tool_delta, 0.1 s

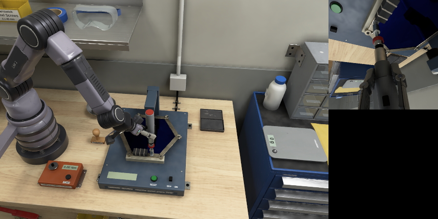R -55 673 589, 49 78 39, -62 0 78, 27. Camera 887, 0 69 73, 100 0 0

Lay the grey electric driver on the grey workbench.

R486490496502499513473
